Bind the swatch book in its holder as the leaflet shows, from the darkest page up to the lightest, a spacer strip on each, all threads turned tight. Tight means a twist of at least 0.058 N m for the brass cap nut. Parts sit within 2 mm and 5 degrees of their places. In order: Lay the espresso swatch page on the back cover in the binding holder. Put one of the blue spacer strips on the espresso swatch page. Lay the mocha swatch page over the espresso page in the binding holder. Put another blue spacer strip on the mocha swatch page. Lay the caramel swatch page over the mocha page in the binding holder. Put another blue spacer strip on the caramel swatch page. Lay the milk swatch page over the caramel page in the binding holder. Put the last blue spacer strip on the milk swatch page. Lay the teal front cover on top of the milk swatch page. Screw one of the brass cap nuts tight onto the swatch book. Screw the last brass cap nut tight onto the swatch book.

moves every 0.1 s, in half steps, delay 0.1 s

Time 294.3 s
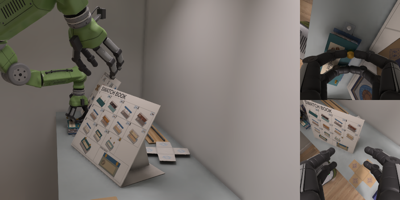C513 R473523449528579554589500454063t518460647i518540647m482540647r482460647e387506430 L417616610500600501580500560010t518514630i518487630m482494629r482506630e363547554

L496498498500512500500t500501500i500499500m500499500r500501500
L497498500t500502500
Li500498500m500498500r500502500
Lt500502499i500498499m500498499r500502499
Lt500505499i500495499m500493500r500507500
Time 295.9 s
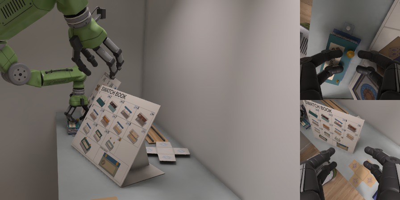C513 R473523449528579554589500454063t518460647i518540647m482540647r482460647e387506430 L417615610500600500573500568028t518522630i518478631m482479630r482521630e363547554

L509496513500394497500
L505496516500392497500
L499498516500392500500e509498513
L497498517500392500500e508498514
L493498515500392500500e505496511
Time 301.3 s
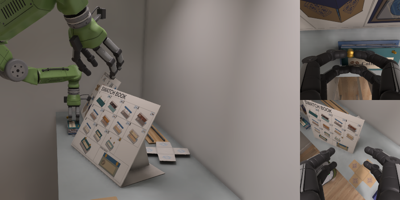C513 R473523449528579554589500454063t518460647i518540647m482540647r482460647e387506430 L410615613500600501508501400010t518514630i518488630m482494629r482506630e361543554

L502500513500600500500
L504500512500600500500
L507500512500600500500
L510500510500600500500
L510498507501600502500
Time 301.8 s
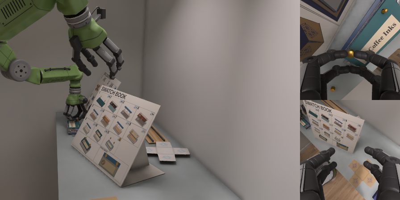C513 R473523448528579554589500454063t518460647i518540647m482540647r482460647e387506430 L411616617500600500431500427010t518514630i518488630m482494629r482506630e363543557

L514500505501600502500
L514500502500600500500
L514500499500600500500
L515500497500602500500
L513500493500602500500
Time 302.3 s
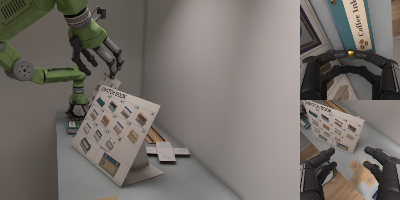C513 R473523449528579554589500454063t518460647i518540647m482540647r482460647e387506430 L415616618500600500401500512010t518514630i518488630m482494629r482506630e365543559

L511498492500600500500
L512498489500598500500
L509500486500600500500
L505500484500600500500
L503500483500600500500
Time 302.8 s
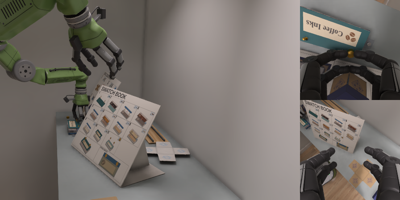C513 R473523449528579554589500454063t518460647i518540647m482540647r482460647e387506430 L418615616500600500451500587010t518514630i518488630m482494629r482506630e367543559

L500500483500600500500
L497500482500600500500
L495500484500600500500
L491502484500600500500
L489502485500598500500
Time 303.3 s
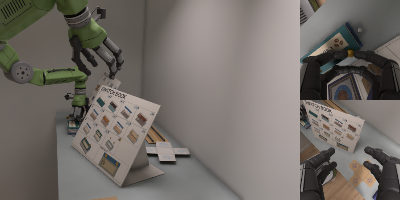C513 R473523449528579554589500454063t518460647i518540647m482540647r482460647e387506430 L418615612500600500541500591010t518514629i518488630m482494630r482506630e365545556

L490502490500584500500
L491502494500564500500t500496499i500506498m500506497r500494497
L493500497499536498500t500499499i500502499m500502499r500498499
Lt500501500i500499500m500499500r500501500
L499502498500502500500t500502500
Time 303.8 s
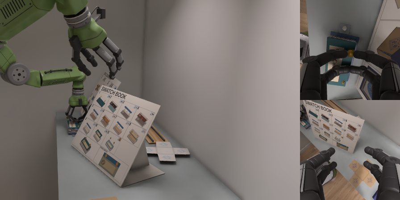C513 R473523448528579554589500454063t518460647i518540647m482540647r482460647e387506430 L416615609500600501589499546010t518513629i518488630m482494630r482506630e363547554

Lt500503500i500498500m500498500r500502500
Lt500503500i500498500m500498500r500502500
Lt500506500i500494500m500493500r500507500
Lt500507501i500490500m500487500r500513500
Lt500504501i500492501
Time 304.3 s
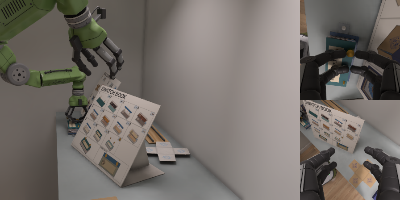C513 R473523449528579554589500454063t518460647i518540647m482540647r482460647e387506430 L416616609500600501589500546017t518518629i518484630m482490630r482509630e363547554

Li500497501m500492501
hold
hold
Li500501500
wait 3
L501496502500472500500
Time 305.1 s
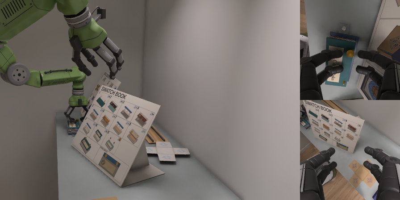C513 R473523449528579554589500454063t518460647i518540647m482540647r482460647e387506430 L416616609500600501589500546027t518522630i518478631m482479631r482521630e363547554

L505494504500444500500
L509494509500420500500
L508494511499402498500
L508496514499394498500
L505498516500392500500
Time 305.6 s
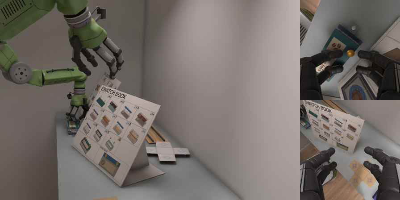C513 R473523449528579554589500454063t518460647i518540647m482540647r482460647e387506430 L418615611500600500551500586027t518522630i518478631m482479631r482521630e364545556

L500498517500392500500
L496498515502394499500
L493498515502394499500
L491498514500392500500
L487498512500392500500
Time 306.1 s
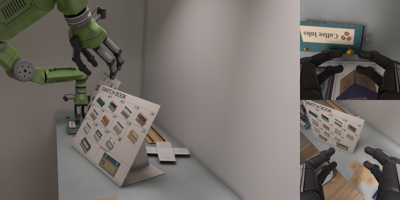C513 R473523449528579554589500454063t518460647i518540647m482540647r482460647e387506430 L418615616500600501456499590027t518522630i518478631m482479631r482521630e366543559

L484498509500392500500
L482500506499392498500
L484498505500394497500
L483498500500392500500
L482498496500392500500e491502494
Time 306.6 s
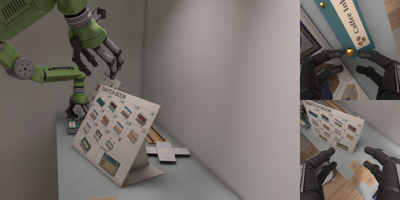C513 R473523449528579554589500454063t518460647i518540647m482540647r482460647e387506430 L415615618500600500401500511027t518522630i518478631m482479631r482521630e365541559

L483498493500392500500e490504490
L483500490500392500500e489504488
L486498488500394500500
L487500485500392500500
L491498484502392499500
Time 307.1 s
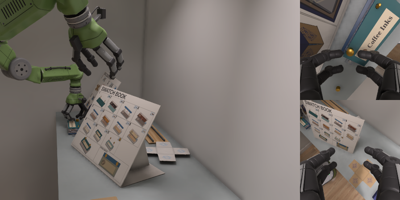C513 R473523449528579554589500454063t518460647i518540647m482540647r482460647e387506430 L410615616500600500437500422027t518522630i518478631m482479631r482521630e362542557

L495498484502394499500
L499498481499392498500
L501500482499392498500
L504500482500392500500
L507502485500394500500
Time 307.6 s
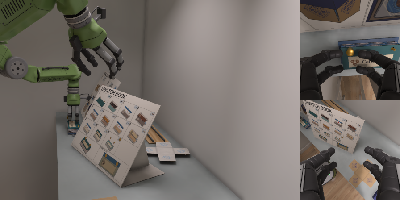C513 R473523449528579554589500454063t518460647i518540647m482540647r482460647e387506430 L410615612500600500532500405027t518522630i518478631m482479631r482521630e360540554

L511502487500392500500
L512502489500396500500
L511502495500410500500
L509502499500430497500t500497500i500503500m500503500r500498500
L504500499500460497500t500495500i500505500m500505500r500496500
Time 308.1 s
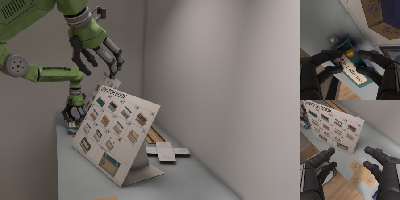C513 R473523449528579554589500454063t518460647i518540647m482540647r482460647e387506430 L413616609499600500596501470027t518522630i518478631m482479631r482521630e362538553

L500498497500486500500i500505500m500505500r500496500
Lt500497500i500505500m500505500r500496500
Lt500497500i500505500m500505500r500496500
Li500505500m500505500r500496500
Lt500497500i500501500m500505500r500496500
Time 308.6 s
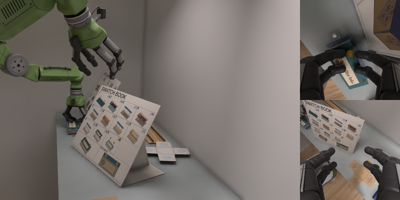C513 R473523449528579554589500454063t518460647i518540647m482540647r482460647e387506430 L414616609500600500599500488015t518516630i518485631m482485631r482516630e362537554

Lt500497501i500499500m500505500r500496501
Lt500502500m500505500r500496501
Lm500505500r500495501
Lm500505500r500495500
Lr500494500
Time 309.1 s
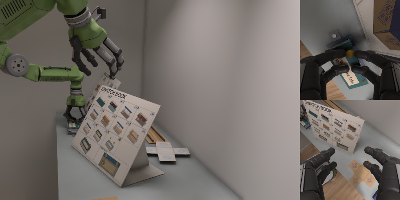C513 R473524448528579554589500454063t518460647i518540647m482540647r482460647e387506430 L414616609500600500599500487015t518516631i518484631m482492631r482510631e362537554

Lt500497499i500503498m500502498r500498498
Lt500493498i500508497m500506496r500494496
Lt500491497i500511495m500509493r500491493
hold
Li500510495m500509495r500491495
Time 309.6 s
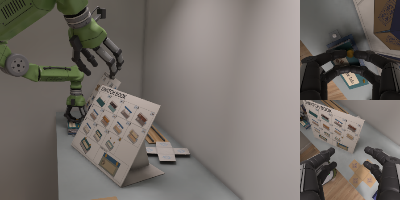C513 R473523449528579554589500454063t518460647i518540647m482540647r482460647e387506430 L414616609500600500599500487010t518513630i518487630m482495630r482507630e362537554

hold
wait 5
L494502499500524500500
L491502501500552500500e496510498
Re503502500 L487500502500576500500e493514497
L485500506500592500500
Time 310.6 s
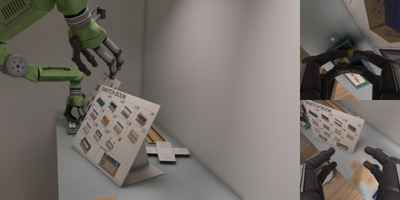C513 R473524448528579554589500455063t518460647i518540647m482540647r482460647e388507430 L412616609500600501590500456010t518513630i518487630m482496630r482507630e361539553

L486502508500598500500
L488502511500600500500
L489500513498600501500
L492500513500600503500
L496500515501600502500
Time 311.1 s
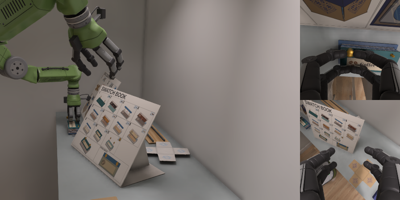C513 R473523448528579554589500454063t518460647i518540647m482540647r482460647e388507430 L410616612500600500528500404010t518513630i518487630m482496630r482507630e360540553

L499500516500600500500
L501500514500600500500
L505500514500600500500
L507500512501600502500
L510500510501600502500
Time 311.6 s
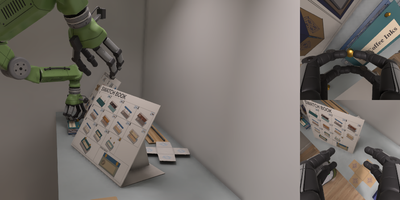C513 R473523448528579554589500454063t518460647i518540647m482540647r482460647e388507430 L411616616500600500433500426010t518513630i518487630m482496630r482507630e363541557

L511500509500600500500
L512500506500600500500
L514500502500600500500
L514500499500600500500
L515502497500600500500
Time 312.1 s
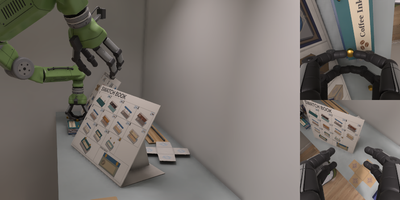C513 R473523448528579554589500454063t518460647i518540647m482540647r482460647e388507430 L414615618500600500400500500010t518513630i518487630m482496630r482507630e365541559

L514502495500600500500i500509497
L511502492500600500500t500496498i500506498m500505497r500494497
L510502490502598499500
L507502490502584499500
L503502490500564500500
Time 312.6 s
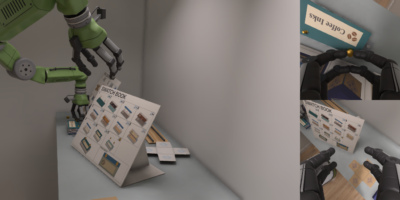C513 R473524448528579554589500454063t518460647i518540647m482540647r482460647e388507430 L418615616500600500439500579010t518513630i518487630m482495630r482507630e367542560

L500502493500536500500t500495497i500507497m500507496r500493496
Li500508496m500508495r500492495
hold
hold
L500502493500532500500
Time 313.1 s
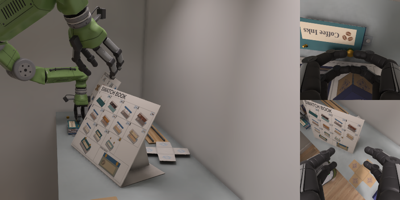C513 R473523448528579554589500454063t518460647i518540647m482540647r482460647e387507430 L418615615500600500458500591010t519513630i518487630m482495629r482507630e367542559

L500502490500560500500
L499502491500546500500
L496502495500518500500
hold
L497502500
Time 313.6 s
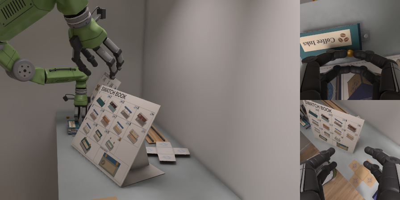C513 R473524448528579554589500454063t518460647i518540647m482540647r482460647e387507430 L419615614499600500487499599010t519513630i518487630m482495629r482507630e366543558

L498502497499504498500
L498502494499532498500
L497502490500556500500
L497502492502544499500
hold
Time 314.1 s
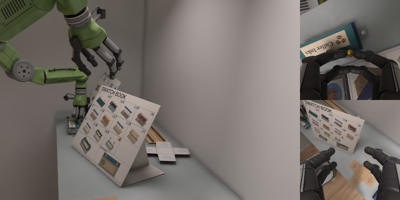C513 R473523448528579554589500454063t518460647i518540647m482540647r482460647e387507430 L419615613500600500514500599010t519513630i518487630m482495629r482507630e366543557

hold
L497502500500500500500
L496502498500506500500
L495502494500532500500
L495502489500556500500
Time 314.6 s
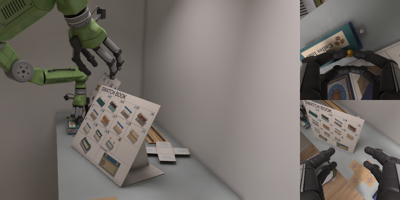C513 R473523448528579554589500454063t518460647i518540647m482540647r482460647e388507430 L419615613500600501522499598010t519513630i518487630m482495629r482507630e366544557

L494502492500544500500
hold
L497502500499502498500
hold
hold
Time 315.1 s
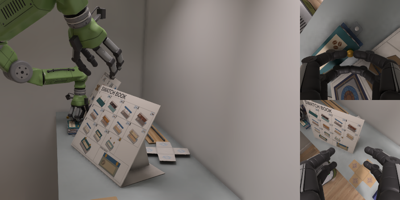C513 R473523448528579554589500454063t518460647i518540647m482540647r482460647e387507430 L418615611500600501545499589010t519513630i518487630m482495629r482507630e365544556

L495502494500532500500
L493502490500560500500
L493502493500546500500
L495502496500518500500
hold
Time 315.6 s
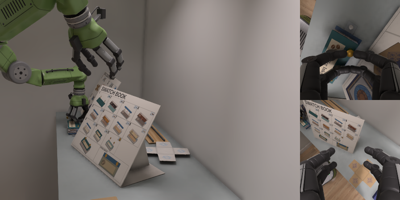C513 R473523448528579554589500454063t518460647i518540647m482540647r482460647e388507430 L417615610500600501569499572010t519513630i518487630m482495629r482507630e364545555

L497502500
Lt500495498i500507498m500507497r500493497
Lt500498499i500503499m500502499r500498499
Lt500501500i500499500m500499500r500501500
Lt500502500
Lt500503500i500498500m500498499r500502499
Lt500503500i500497500m500498499r500502499
Lt500506501i500494500m500493500r500507500
Lt500507501i500491501m500486501r500512501
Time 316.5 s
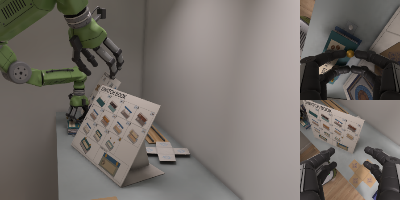C513 R473523449528579554589500454063t518460647i518540647m482540647r482460647e388507430 L417616610500600501570500572015t519516629i518485630m482493629r482509630e364545555

Lt500504501i500494501
Li500498500
Lr500503500
Li500501500m500498500
hold
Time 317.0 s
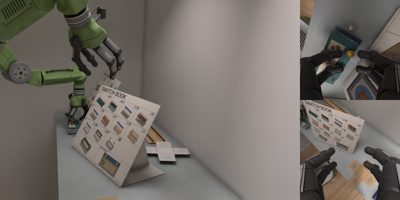C513 R473523449528579554589500454063t518460647i518540647m482540647r482460647e387507430 L417616610500600501569500572027t519521631i518478630m482479630r482521631e364545555

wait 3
L499478498500492500500
Re502498499 L497460500500480500500e500500500
L495454504500458500500e501498502
L493456510500436500500
L487462517500426500500
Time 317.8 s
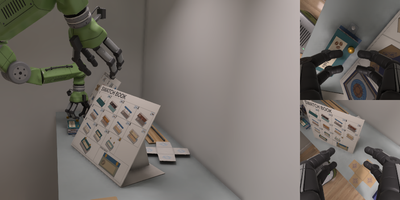C513 R473523449528579554589500454063t518460647i518540647m482540647r482460647e387506430 L417609611500600501557499582027t519521631i518479631m482478630r482521631e363545554

L481466521498424501500
L479470525498424501500
L476474528500424500500
L474480529500426500500
L474482532500426500500
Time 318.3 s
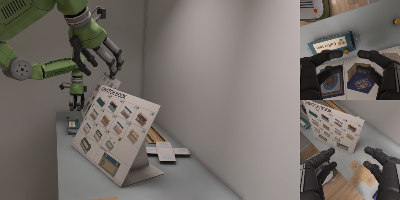C513 R473523449528579554589500454063t518460647i518540647m482540647r482460647e387506430 L412600618499600500483500599027t519521631i518479631m482478630r482521631e363541558

L475484533500424500500
L475486533500424500500
L474490532500426500500
L474492532500426500500
L472494533500424500500
